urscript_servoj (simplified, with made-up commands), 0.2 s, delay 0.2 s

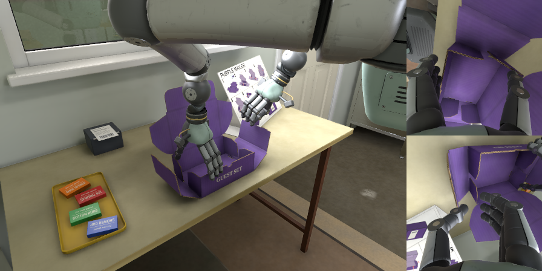R joints 89 56 -108 128 -45 -24 69, 482 -132 161, 37 36 -86, 7 91 41, 23, tips 0 -21 145, 23 19 147, 0 19 146, -23 19 146. L joints 93 23 -118 96 -64 -2 -12, 518 120 86, 3 1 -100, 99 10 4, 126, tips 0 76 145, 23 -74 146, 0 -74 146, -23 -74 147. Torso joints 766. Base. Camera 35 621 544, 59 -66 -46, -75 -66 -2
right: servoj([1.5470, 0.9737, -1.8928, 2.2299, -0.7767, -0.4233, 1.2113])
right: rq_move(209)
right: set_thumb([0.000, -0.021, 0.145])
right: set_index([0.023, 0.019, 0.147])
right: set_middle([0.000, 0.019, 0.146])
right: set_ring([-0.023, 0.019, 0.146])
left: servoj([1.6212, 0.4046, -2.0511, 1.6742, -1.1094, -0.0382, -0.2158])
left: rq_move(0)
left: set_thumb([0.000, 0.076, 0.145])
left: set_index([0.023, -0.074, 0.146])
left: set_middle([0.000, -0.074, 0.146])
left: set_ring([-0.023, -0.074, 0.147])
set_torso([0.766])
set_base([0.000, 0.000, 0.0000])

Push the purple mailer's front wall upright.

right: servoj([1.4521, 1.2816, -1.9083, 2.1878, -0.6020, -0.1081, 0.8838])
right: rq_move(185)
right: set_thumb([0.000, -0.027, 0.145])
right: set_index([0.023, 0.025, 0.147])
right: set_middle([0.000, 0.025, 0.146])
right: set_ring([-0.023, 0.025, 0.146])
left: servoj([1.6092, 0.3965, -2.0546, 1.6375, -1.1114, 0.0014, -0.2391])
left: rq_move(19)
left: set_thumb([0.000, 0.064, 0.149])
left: set_middle([0.000, -0.073, 0.147])
left: set_ring([-0.023, -0.067, 0.149])
set_base([0.000, 0.000, 0.0001])
